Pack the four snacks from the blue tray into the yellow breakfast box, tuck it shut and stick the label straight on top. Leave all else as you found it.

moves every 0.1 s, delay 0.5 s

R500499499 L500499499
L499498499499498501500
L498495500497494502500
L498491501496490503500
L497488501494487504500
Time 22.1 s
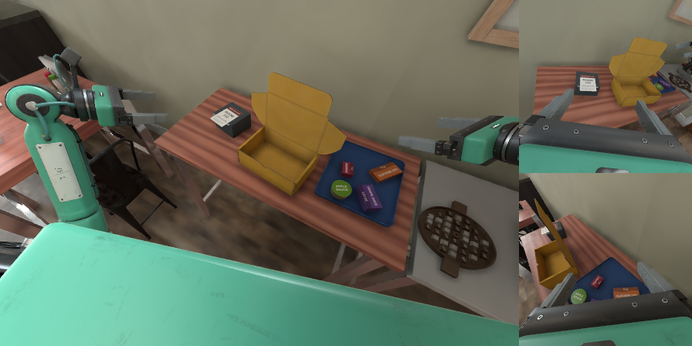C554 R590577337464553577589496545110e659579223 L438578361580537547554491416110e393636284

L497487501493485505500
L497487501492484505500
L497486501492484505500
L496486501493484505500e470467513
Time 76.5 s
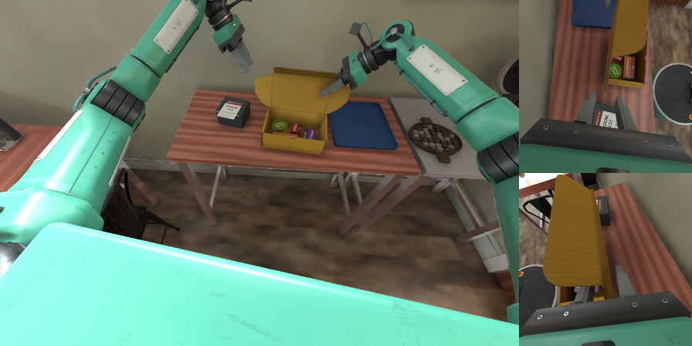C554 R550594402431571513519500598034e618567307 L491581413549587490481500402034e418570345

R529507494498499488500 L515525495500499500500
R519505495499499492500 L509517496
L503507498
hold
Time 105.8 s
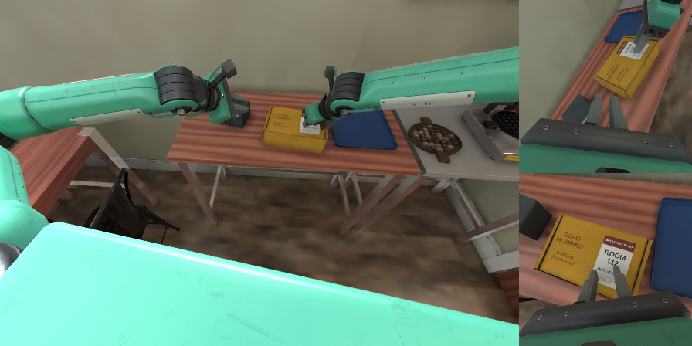C554 R540611382484584552595500530027e617524303 L489590375556559558527552419014e369560320

hold
R501499499
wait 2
R505491498500500500540 L501499499500500500540
R511482497500500500540 L501499499500500500540
R517471496500500500540 L500499498500500500540
R521465494500500500524e515485481 L500499498500500500535
R522460494e515482478
R522462494
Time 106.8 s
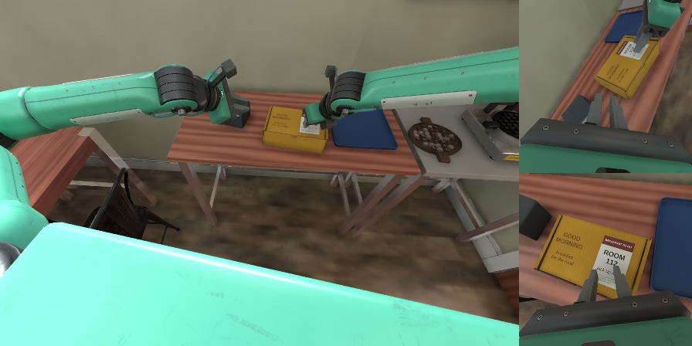C554 R541611382484584552595500530027e617524303 L489590375556560558527552419014e369560320

R518469495
R513478497
R507488498
hold
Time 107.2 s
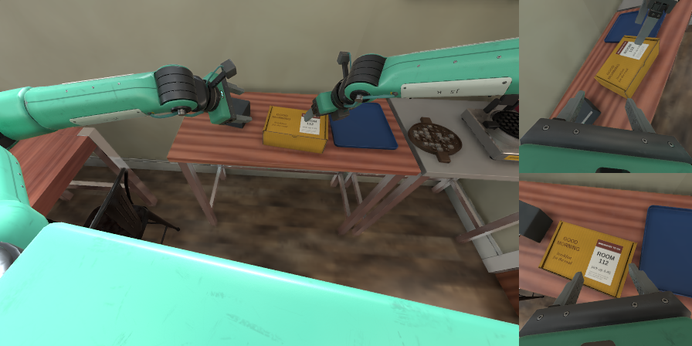C554 R547600381484584552595500530080e623519297 L489590375556560558527552419080e369560320

hold
hold
hold
hold
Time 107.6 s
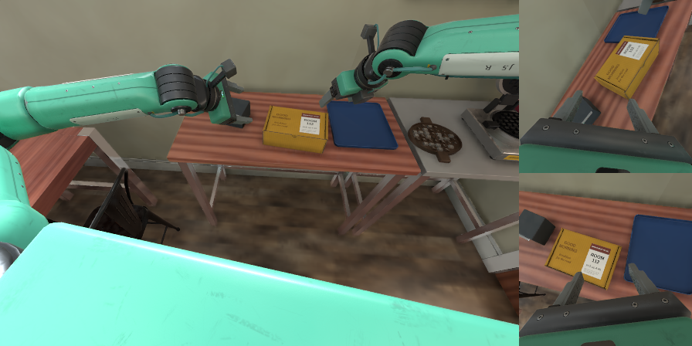C554 R555587379484584552595500530080e629514289 L489590375556560558527552419080e369560320

hold
hold
hold
hold
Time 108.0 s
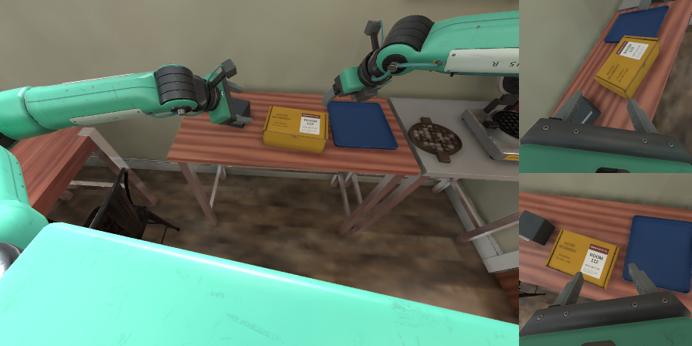C554 R555586379484584552595500530080e629513288 L489590375556560558527552419080e369560320

hold
hold
hold
hold
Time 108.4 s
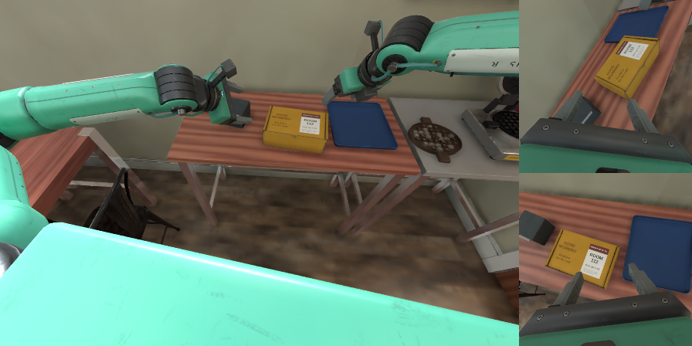C554 R555586379484584552595500530080e629513288 L489590375556560558527552419080e369560320

done
